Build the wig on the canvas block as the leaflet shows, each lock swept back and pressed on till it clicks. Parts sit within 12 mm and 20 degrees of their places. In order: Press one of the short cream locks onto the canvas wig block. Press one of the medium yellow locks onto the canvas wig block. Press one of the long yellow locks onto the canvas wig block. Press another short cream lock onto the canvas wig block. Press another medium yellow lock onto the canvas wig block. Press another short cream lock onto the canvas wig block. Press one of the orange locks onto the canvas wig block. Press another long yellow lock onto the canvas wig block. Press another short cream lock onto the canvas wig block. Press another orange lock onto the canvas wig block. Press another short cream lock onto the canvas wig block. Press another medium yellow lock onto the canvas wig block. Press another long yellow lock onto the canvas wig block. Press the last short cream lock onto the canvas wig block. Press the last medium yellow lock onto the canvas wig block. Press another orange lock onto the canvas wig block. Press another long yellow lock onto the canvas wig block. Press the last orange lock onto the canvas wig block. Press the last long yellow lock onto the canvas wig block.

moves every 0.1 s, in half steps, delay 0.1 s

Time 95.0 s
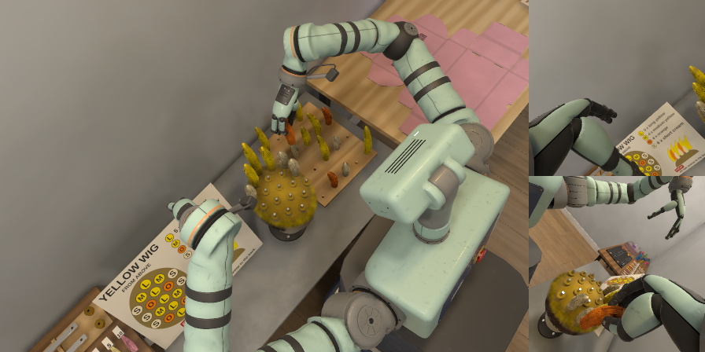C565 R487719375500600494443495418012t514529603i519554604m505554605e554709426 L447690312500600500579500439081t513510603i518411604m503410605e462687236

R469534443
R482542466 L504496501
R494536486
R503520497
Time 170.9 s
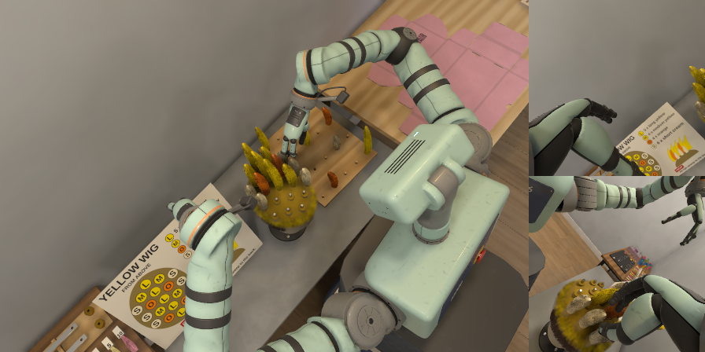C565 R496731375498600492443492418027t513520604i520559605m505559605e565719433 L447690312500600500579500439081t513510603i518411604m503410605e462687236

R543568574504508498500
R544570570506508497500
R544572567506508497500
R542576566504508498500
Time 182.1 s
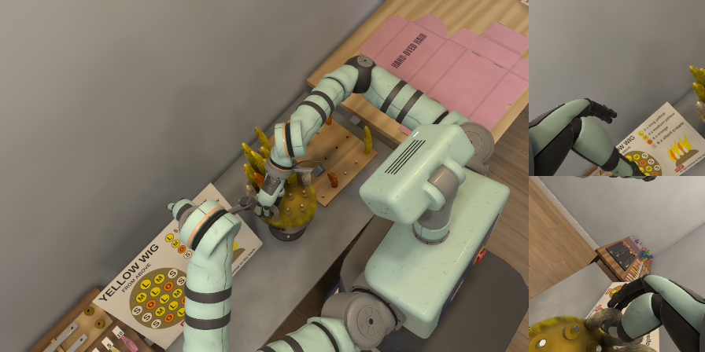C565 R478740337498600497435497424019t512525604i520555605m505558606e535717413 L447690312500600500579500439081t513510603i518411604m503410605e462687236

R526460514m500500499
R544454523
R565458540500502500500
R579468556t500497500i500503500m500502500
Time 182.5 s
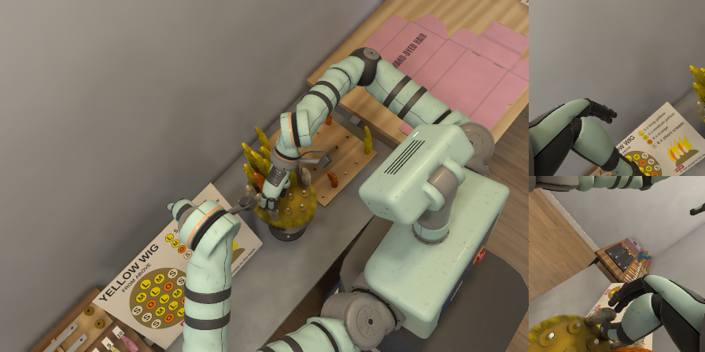C565 R484732341498600497435496424023t512522604i520557605m505558605e542711419 L447690311500600500579500439081t513510603i518411604m503410605e462687236

R579482570500502497500
R574496579501504496500
R564510586503506497500e590524548
R553522592503506497500
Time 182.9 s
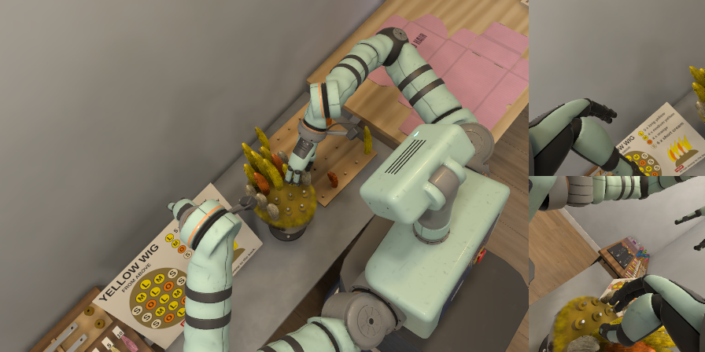C565 R500730357498600498433497426028t512519604i520560605m505560605e561713431 L447690312500600500579500439081t513510603i518411604m503410605e462687236

R540532597501506496500
R529540597501508496500
R519546596503508497500
R511550593503508497500
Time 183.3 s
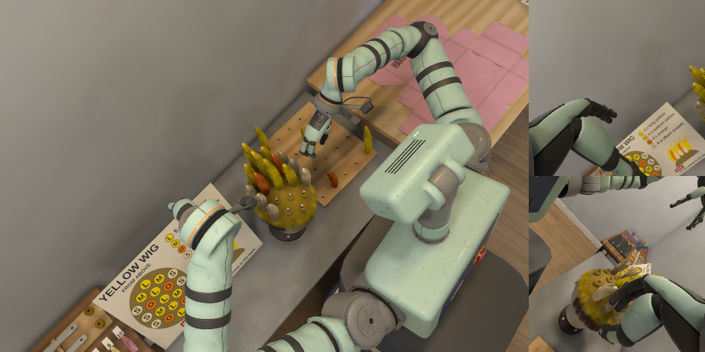C565 R507737379500600498429499430028t512519604i520560605m505560605e579720437 L447689312500600500579500439081t513510603i518411604m503410605e462687236

R503556592503508497500
R495558589504508498500
R489562587506508497500
R486566581504508496500
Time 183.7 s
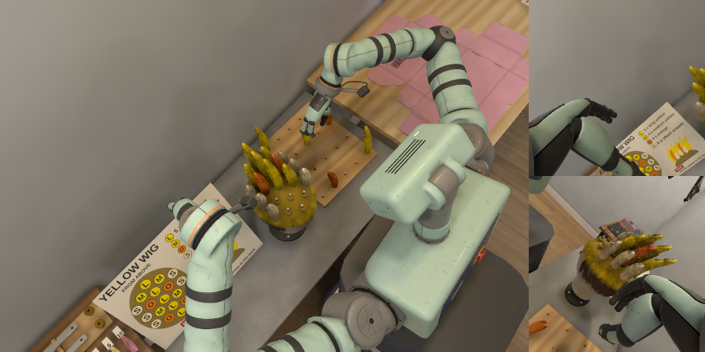C565 R506750399501600500425501434028t512519604i520560605m505560605e588728438 L447689312500600500579500439081t513510603i518411604m503410605e462687236

R482568577503508497500
R479572574503508500500
R477578567503506500500
R476580560504506498500
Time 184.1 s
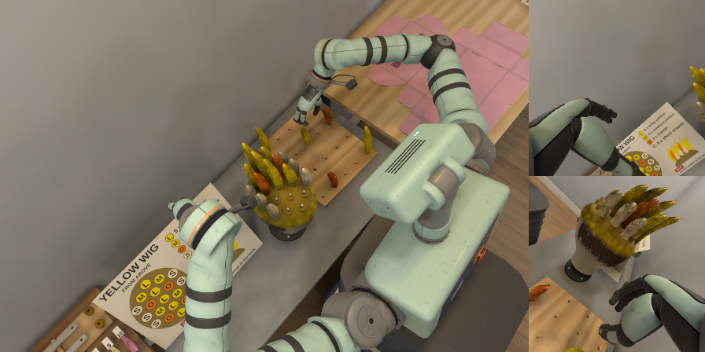C565 R501766416503600501421503438028t512519604i520560605m505560605e587737437 L447690312500600500579500439081t513510603i518411604m503410605e462687236

R478580549
R484576534503504500500
R489558517
R494538506
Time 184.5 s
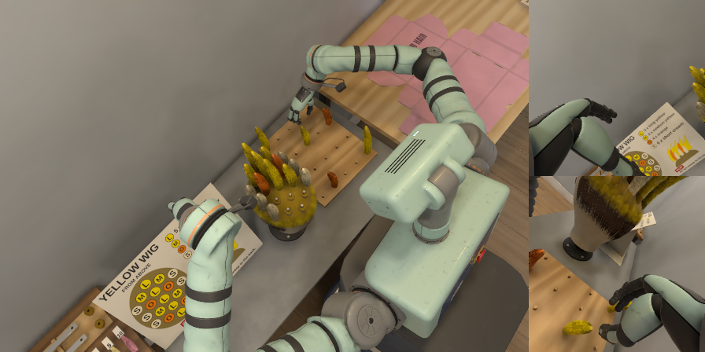C565 R497784426504600502420505441028t512519604i520560605m505560605e584746435 L447690312500600500579500439081t513510603i518411604m503410605e462687236

R500520500
hold
hold
hold
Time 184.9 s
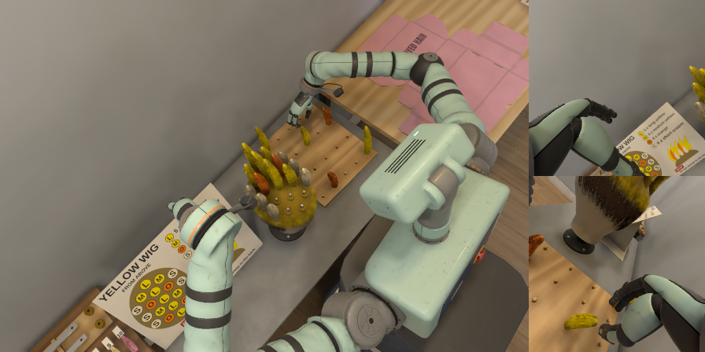C565 R496788426504600502419505441028t512519604i520560605m505560605e584747435 L447690312500600500579500439081t513510603i518411604m503410605e462687236

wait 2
R500496497
hold
R500496497
hold
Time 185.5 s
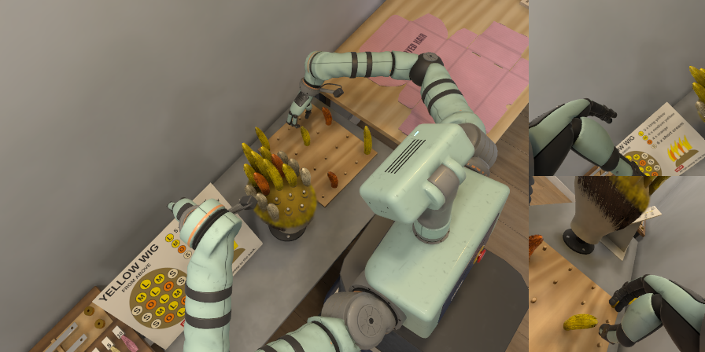C565 R496788426504600502419505441028t512519604i520560605m505560605e584747435 L447690312500600500579500439081t513510603i518411604m503410605e462687236

hold
R503512500
R504528498
R507548498500502500500
R508562497501504501500t500501500i500499500m500498500
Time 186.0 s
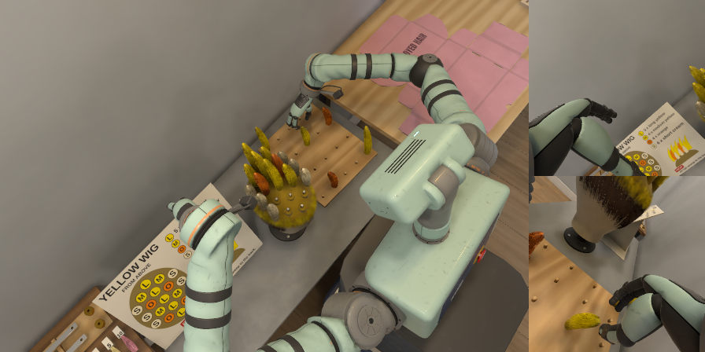C565 R496792426504600502419505441028t512519604i520560605m505560605e585751434 L447690312500600500579500439081t513510603i518411604m503410605e462687236

R510558493t500503500i500497500m500496500
R511544488
R507522490500500500500t501502500i499500500m500499500
R504504496t501510498i499496499m500496498
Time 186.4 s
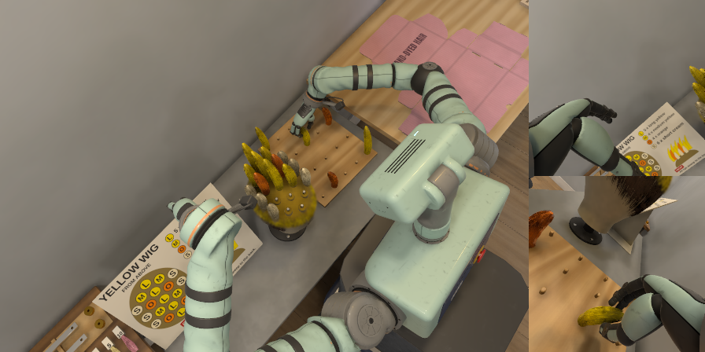C565 R498804425504600503418505442023t512522604i520557605m505556605e586756432 L447690312500600500579500439081t513510603i518411604m503410605e462687236

Rt500499500i500501500m500499500
Rt500505499i500497500m500496499
Rt501511497i500494499m500493498
R501494499t501510497i500495499m500494498
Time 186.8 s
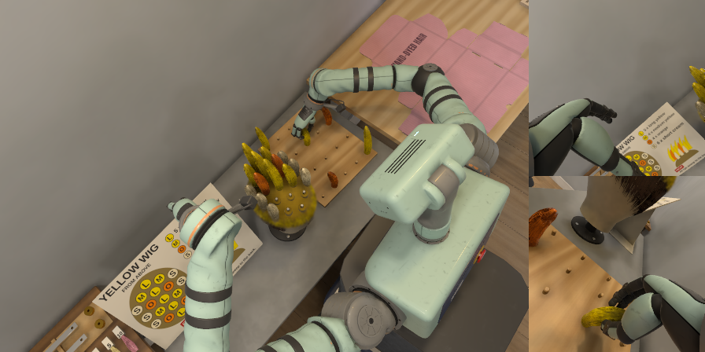C565 R498805424504600503418505442017t513525603i519556605m505554604e587756432 L447690312500600500579500439081t513510603i518411604m503410605e462687236

R501480499t500506499m500495499
R501462499t500508498i499496499m499494498
R503438494t501510497i499495499m499493498
R504418490t501512496
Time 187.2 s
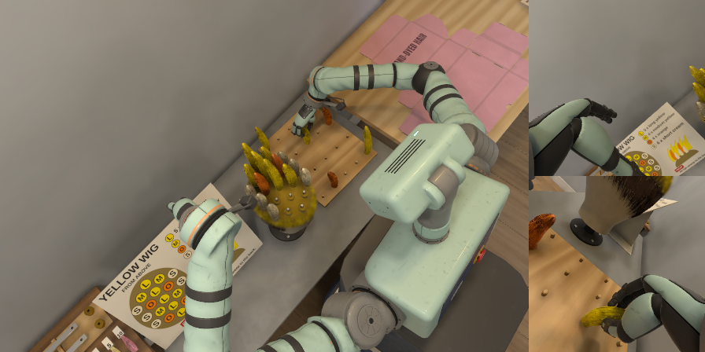C565 R498799424504600503418505442014t513527603i520553604m505553605e587752433 L447690312500600500579500439081t513510603i518411604m503410605e462687236

R507402484t501513496i499495499m500493497
R509394479499498499500t501515495i499494498m500492496
R511392471t501517494i499492498m500490496
R511392466499498499500t501518493i499492497
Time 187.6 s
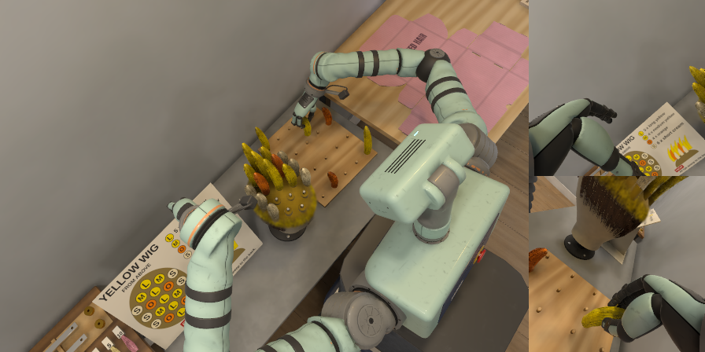C565 R500778421504600503419505442013t513528603i519553605m505553605e588740436 L447689312500600500579500439081t513510603i518411604m503410605e462687236

R512394459499496499500t501520492i499490497m500488495
R512398453497496500500
R510402446497496500500
R509404442
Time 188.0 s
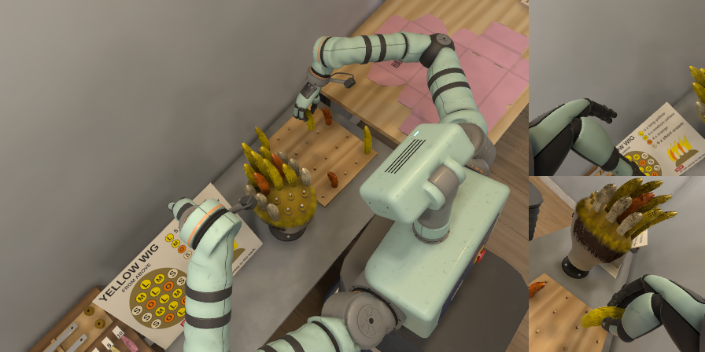C565 R502756411504600502420504440012t513528603i520552605m506553605e587728438 L447690312500600500579500439081t513510603i518411604m503410605e462687236

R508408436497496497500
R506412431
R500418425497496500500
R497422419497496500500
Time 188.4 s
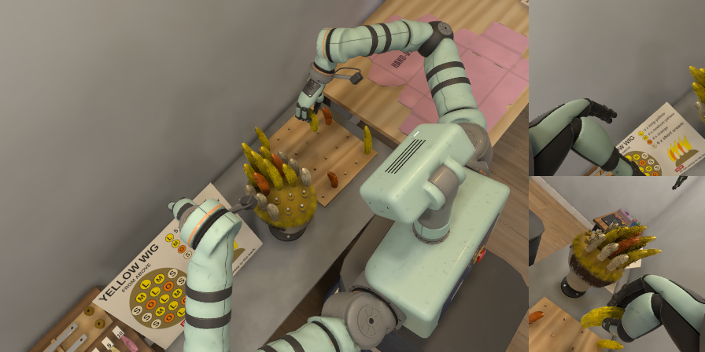C565 R504736397505600501422505438012t513528603i520552605m506553605e580716436 L447690312500600500579500439081t513510603i518411604m503410605e462687236

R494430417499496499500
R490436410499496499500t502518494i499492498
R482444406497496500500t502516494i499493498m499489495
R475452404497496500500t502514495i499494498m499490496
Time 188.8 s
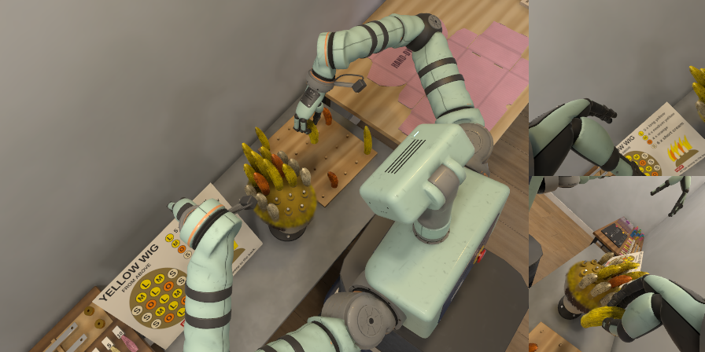C565 R502722378506600501424505436012t513528604i520552605m506553605e568706431 L447690312500600500579500439081t513510603i518411604m503410605e462687236

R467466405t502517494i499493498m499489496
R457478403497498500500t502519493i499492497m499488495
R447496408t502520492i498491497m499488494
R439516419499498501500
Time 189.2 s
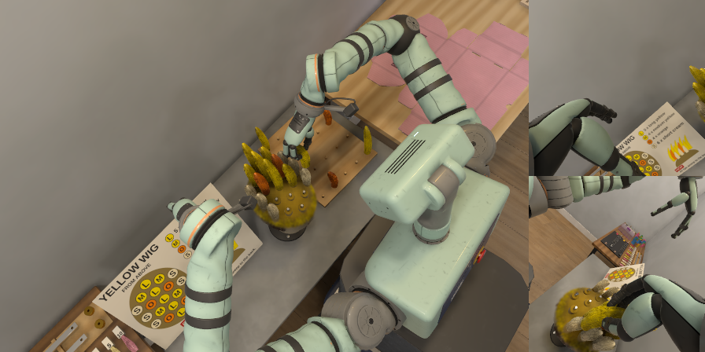C565 R494716357507600500425505434011t513528603i520552605m505552605e551699421 L447690312500600500579500439081t513510603i518411604m503410605e462687236

R438536443
R441548469
R456546494
R473536508
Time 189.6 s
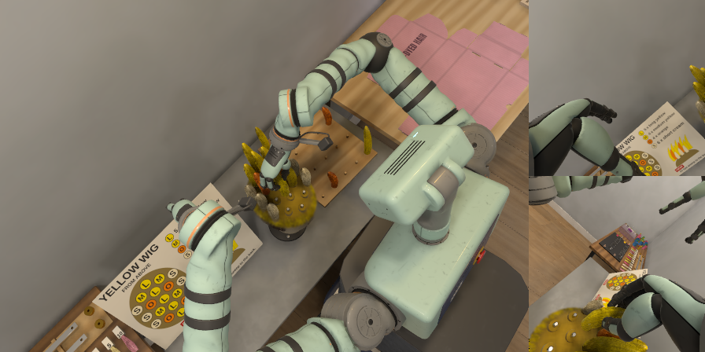C565 R480724345508600500426505433011t514528603i519552605m505552605e539703414 L447690311500600500579500439081t513510603i518411604m503410605e462687236

R489520509t501517494i499493498m500489495
Rt500513495i500495498m500491496
hold
hold
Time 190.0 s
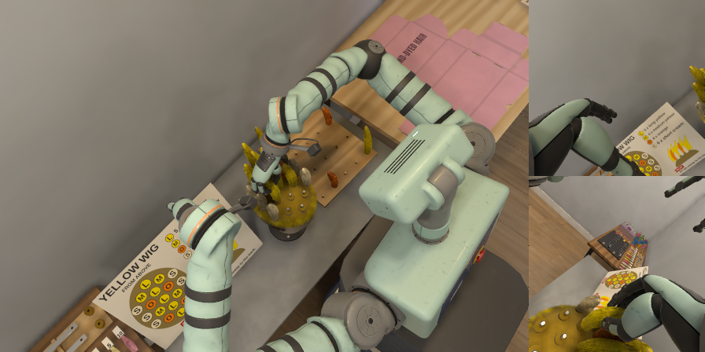C565 R478728346507600499425505434012t513528604i520552605m505552605e538706414 L447690312500600500579500439081t513510603i518411604m503410605e462687236

Rt500513496
R504498501
R506500503497502503500
R504502504494506506500
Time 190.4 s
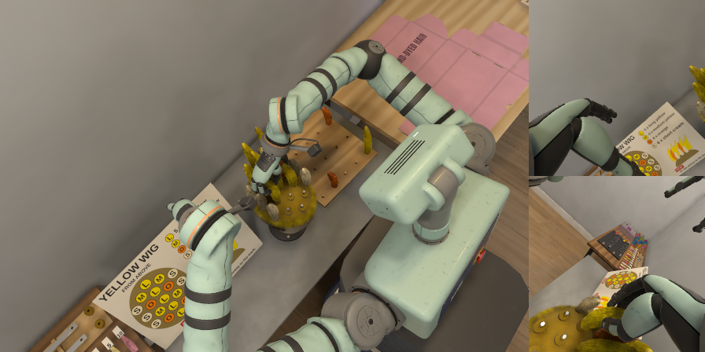C565 R478728346507600499425504434012t513527604i520552604m505552605e539706415 L447690312500600500579500439081t513510603i518411604m503410605e462687236

R504506504494508506500
R504508504496504504500
R504510501
R503510500
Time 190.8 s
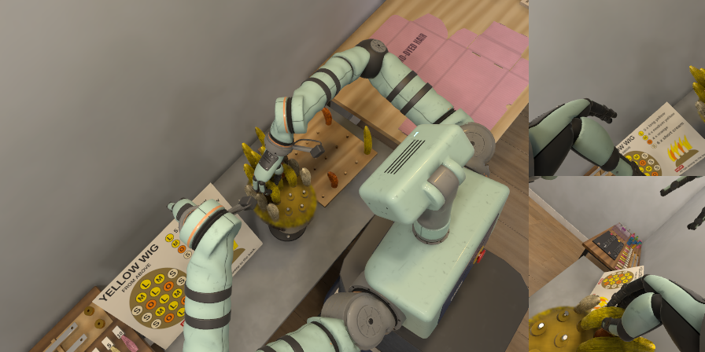C565 R478730347503600495423499436012t513527604i520552604m505552605e540709417 L447690312500600500579500439081t513510603i518411604m503410605e462687236

R503508500
hold
hold
hold
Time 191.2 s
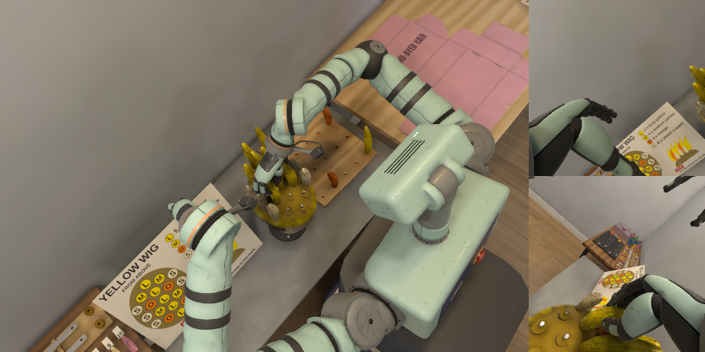C565 R478732347503600495423499436012t513527604i520552604m505552605e540710417 L447690312500600500579500439081t513510603i518411604m503410605e462687236

hold
hold
R504498501
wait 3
R503506500t501518493i498493498m499489495
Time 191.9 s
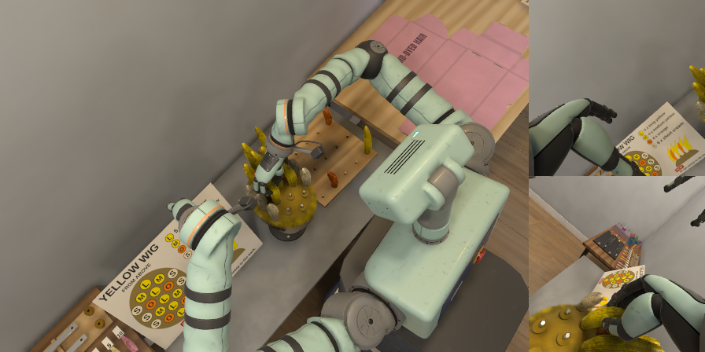C565 R478732347503600495423499436012t513527604i520552604m505552605e541710417 L447690312500600500579500439081t513510603i518411604m503410605e462687236

R503514500t501519492
R504516501t501520492i498492498m500488494e497522503
R506522500t502522491i499489497m500486493
R503526500t503524489i498487495
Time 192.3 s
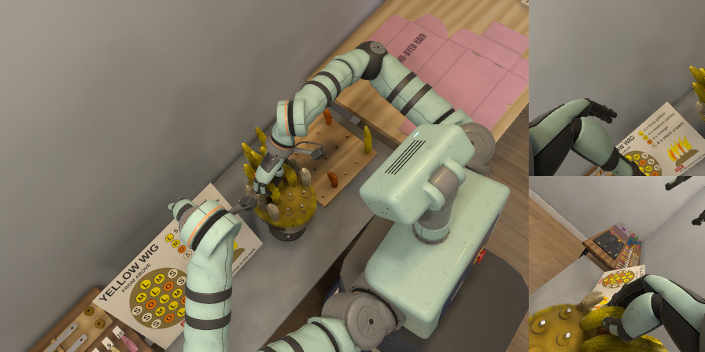C565 R478733347502600495423498437011t513529603i520553605m505553605e540712417 L447689311500600500579500439081t513510603i518411604m503410605e462687236

R501530501t503527487i498485495m499484493
R501530501
hold
hold
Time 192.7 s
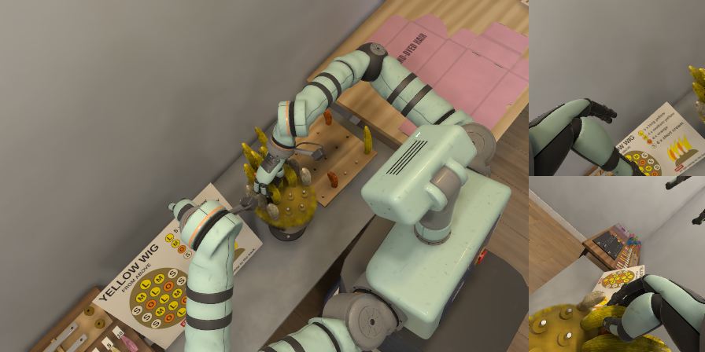C565 R478734347502600495423498437010t513529603i521553605m504553605e540713418 L447690311500600500579500439081t513510603i518411604m503410605e461687236

R503508500t503524489i497486495
R503494500t503523490i497487495m501485494
R503492500t503522491i497488496m501486494
R506494500t502521491
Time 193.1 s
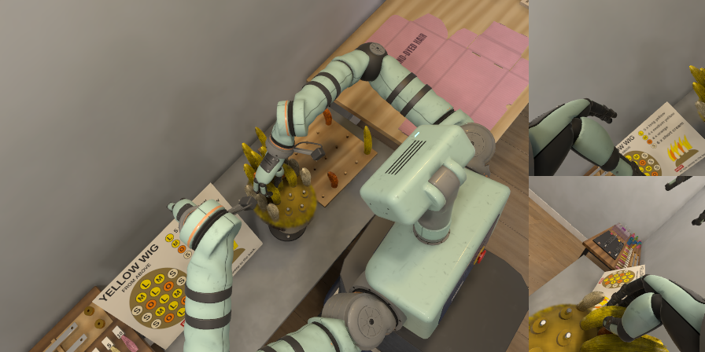C565 R478733347503600495423499436011t514529603i521552605m505552605e540711417 L446690312500600500579500439081t513510603i518411604m503410605e461687236

Rt501516495i498492498m499490496
Rt500514495i499493498
Rt500512496i499494498m499492497
Rt501504499i500498499m500497499
